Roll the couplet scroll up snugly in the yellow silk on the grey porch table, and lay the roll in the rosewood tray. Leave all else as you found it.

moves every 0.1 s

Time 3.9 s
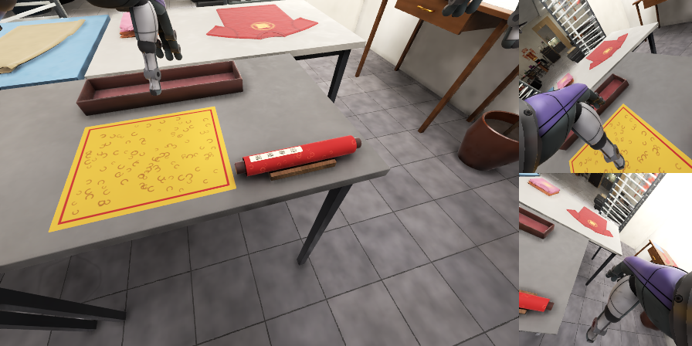C552 R572522331500600500500500600096t515488623i521606624m504606625r487607622e614517262 L460541339500600500500500400096t515512623i521394624m504394625r487393622e399523281

hold
B499502505
B497508519
B493515537
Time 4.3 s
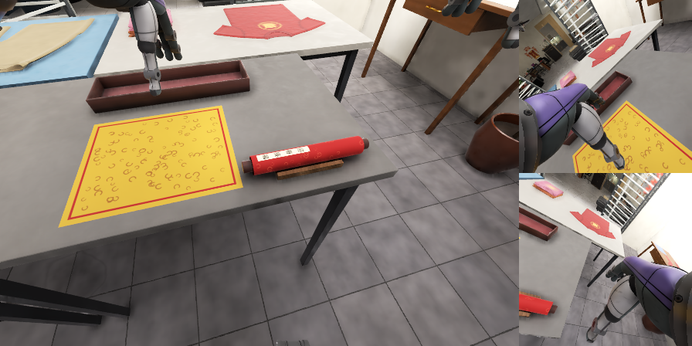C552 R572523331500600500500500600096t515488623i521606624m504606625r487607622e615517260 L460541338500600500500500400096t515512623i521394624m504394625r487393622e400523283

B490521552
B489524560
B489524560
B490521554
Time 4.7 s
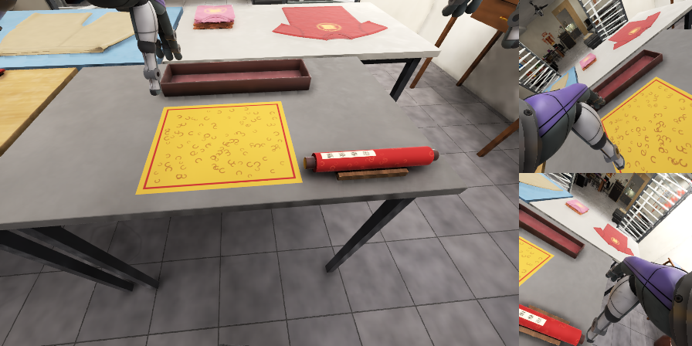C552 R572522331500600500500500600096t515488623i521606624m504606625r487607622e617517259 L460541339500600500500500400096t515512623i521394624m504394625r487393622e402523284

B492517542
B496510525
hold
hold
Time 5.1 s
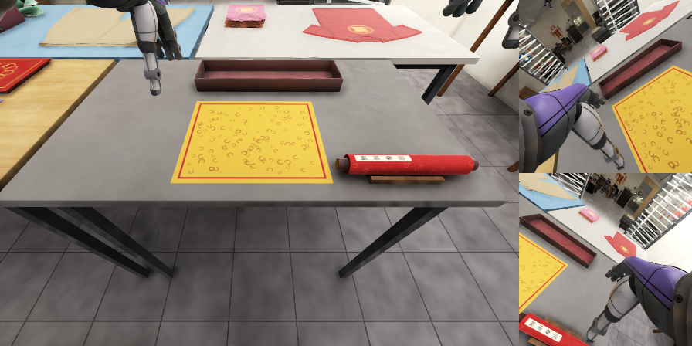C552 R572522331500600500500500600096t515488623i521606624m504606625r487607622e614517262 L460541339500600500500500400096t515512623i521394624m504394625r487393622e399523281

hold
hold
hold
hold
hold
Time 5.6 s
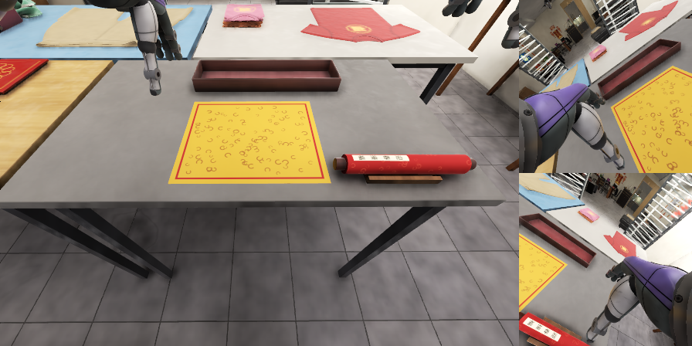C552 R572522331500600500500500600096t515488623i521606624m504606625r487607622e614517261 L460541339500600500500500400096t515512623i521394624m504394625r487393622e399523281

R500498500 L500498500e501503501
R500490499e497499505 L500491499e507508505
R500482499e495496508 L500482499e511508507
R500478500500500500500e493491509 L500477500e514504507
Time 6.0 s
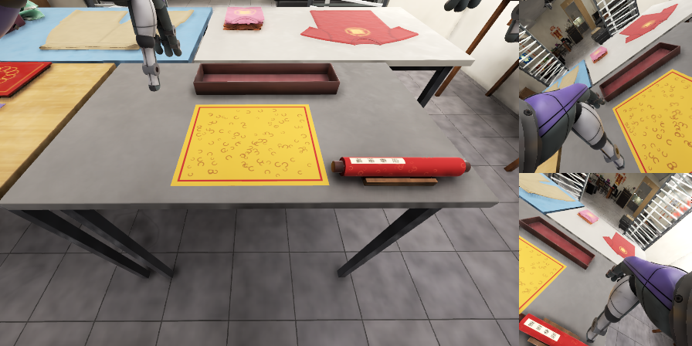C552 R572521332500600500500500600096t515488623i521606624m504606625r487607622e613519264 L460540339500600500500500400096t515512623i521394624m504394625r487393622e401529284

R500476500e494487507 L500476500e515500506
R500478500e495485504 L500479501e514498504
R500485501e498486500 L500486501e512499502
Re499493500 L500494501e510505502
